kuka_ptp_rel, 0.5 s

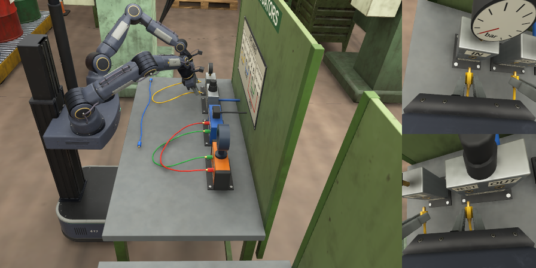R joints -25 70 24 62 -62 49 72, 601 175 73, 42 18 -89, -1 -98 -20, 17. L joints 36 40 31 87 -36 35 8, 600 310 71, 42 -20 -89, -1 -98 21, 17. Torso joints 492. Base. Camera 514 -1435 1027, 6 79 -62, 100 -4 5

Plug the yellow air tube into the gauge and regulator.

R: PTP_REL {A1 0.22, A2 0.58, A3 -0.09, A4 -0.74, A5 0.09, A6 -0.15, A7 -0.57}
R: GRIP(0.0)
L: PTP_REL {A1 -0.41, A2 0.79, A3 -0.36, A4 -0.65, A5 -0.23, A6 -0.16, A7 0.08}
L: GRIP(0.0)
